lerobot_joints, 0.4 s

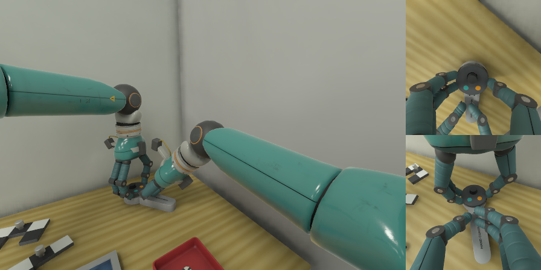R joints 60 -4 -26 47 48 -54 52, 574 176 824, 27 66 -70, 93 -37 1, 3, tips 0 -11 145, 12 9 146, -12 9 146. L joints 74 32 -60 43 -106 82 5, 600 226 818, -1 0 -100, 95 -31 -1, 50, tips 0 33 145, 12 -35 147, -12 -34 147. Torso joints 487. Base. Camera 200 7 1091, 95 8 -29, 8 -100 0
{"right_j1.pos": 59.9, "right_j2.pos": -4.2, "right_j3.pos": -25.9, "right_j4.pos": 47.4, "right_j5.pos": 48.4, "right_j6.pos": -54.1, "right_j7.pos": 51.9, "right_grip.pos": 3, "right_thumb_x.pos": 0.0, "right_thumb_y.pos": -10.9, "right_thumb_z.pos": 145.2, "right_index_x.pos": 11.5, "right_index_y.pos": 9.5, "right_index_z.pos": 146.4, "right_middle_x.pos": -11.5, "right_middle_y.pos": 9.5, "right_middle_z.pos": 146.4, "left_j1.pos": 73.6, "left_j2.pos": 32.1, "left_j3.pos": -60.1, "left_j4.pos": 42.9, "left_j5.pos": -105.9, "left_j6.pos": 82.5, "left_j7.pos": 4.8, "left_grip.pos": 40, "left_thumb_x.pos": 0.0, "left_thumb_y.pos": 32.9, "left_thumb_z.pos": 145.0, "left_index_x.pos": 11.5, "left_index_y.pos": -34.8, "left_index_z.pos": 146.5, "left_middle_x.pos": -11.5, "left_middle_y.pos": -33.6, "left_middle_z.pos": 146.5, "t1.pos": 487.1, "forward.pos": 0.0, "left.pos": 0.0, "turn_left.pos": 0.0}

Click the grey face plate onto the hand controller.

{"right_j1.pos": 60.5, "right_j2.pos": -4.6, "right_j3.pos": -25.6, "right_j4.pos": 44.9, "right_j5.pos": 49.0, "right_j6.pos": -53.6, "right_j7.pos": 50.8, "right_grip.pos": 6, "right_thumb_x.pos": 0.0, "right_thumb_y.pos": -10.8, "right_thumb_z.pos": 145.2, "right_index_x.pos": 11.5, "right_index_y.pos": 8.8, "right_index_z.pos": 146.6, "right_middle_x.pos": -11.5, "right_middle_y.pos": 19.5, "right_middle_z.pos": 151.4, "left_j1.pos": 73.4, "left_j2.pos": 31.1, "left_j3.pos": -60.3, "left_j4.pos": 40.7, "left_j5.pos": -106.1, "left_j6.pos": 81.1, "left_j7.pos": 3.6, "left_grip.pos": 28, "left_thumb_x.pos": 0.0, "left_thumb_y.pos": 7.1, "left_thumb_z.pos": 137.0, "left_index_x.pos": 11.5, "left_index_y.pos": -13.9, "left_index_z.pos": 141.6, "left_middle_x.pos": -11.5, "left_middle_y.pos": -12.7, "left_middle_z.pos": 141.5, "t1.pos": 486.0, "forward.pos": 0.0, "left.pos": 0.0, "turn_left.pos": 0.0}
